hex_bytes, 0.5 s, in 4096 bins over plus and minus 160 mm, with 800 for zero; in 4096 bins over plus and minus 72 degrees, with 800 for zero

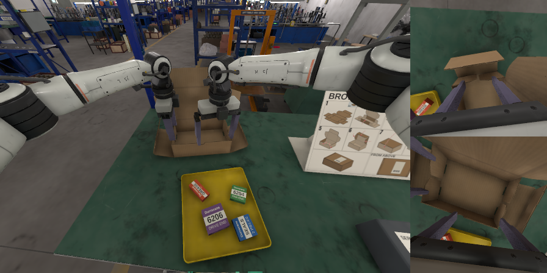R 41 394 379, -2 100 -3, 96 3 29, 126. L -137 396 430, 0 100 2, -8 -2 100, 79. Base. Head 0 46. Camera 483, 0 71 70, 100 0 0

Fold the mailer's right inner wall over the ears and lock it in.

8479823D489B90280307E80080080080080080060C800800800800800
